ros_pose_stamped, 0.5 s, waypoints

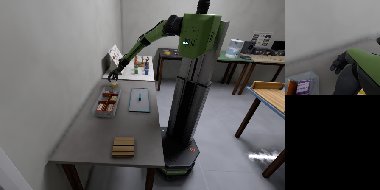R 249 -629 845, 59 47 -66, 35 -88 -31, 65, tips 16 6 124, 24 87 126, 6 87 126, -10 40 66. Base. Camera 968 371 1433, -65 -55 -53, -67 74 5
pose: {position: {x: 0.2492, y: -0.6288, z: 0.8453}, orientation: {x: -0.904, y: -0.111, z: -0.350, w: 0.217}}
gripper: {position: 0.0654}
thumb: {thumb_x: 0.0155, thumb_y: 0.0064, thumb_z: 0.1242}
index: {index_x: 0.0237, index_y: 0.0869, index_z: 0.1255}
middle: {middle_x: 0.0064, middle_y: 0.0867, middle_z: 0.1256}
ring: {ring_x: -0.0099, ring_y: 0.0403, ring_z: 0.0659}
base: {forward: 0.0000, left: 0.0000, turn_left: 0.000}

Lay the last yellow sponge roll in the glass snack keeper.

pose: {position: {x: 0.1875, y: -0.6736, z: 0.8110}, orientation: {x: -0.939, y: -0.215, z: -0.249, w: 0.097}}
thumb: {thumb_x: 0.0154, thumb_y: 0.0056, thumb_z: 0.1244}
index: {index_x: 0.0238, index_y: 0.0868, index_z: 0.1249}
middle: {middle_x: 0.0064, middle_y: 0.0863, middle_z: 0.1257}
ring: {ring_x: -0.0099, ring_y: 0.0403, ring_z: 0.0660}
base: {forward: -0.0001, left: 0.0000, turn_left: 0.000}
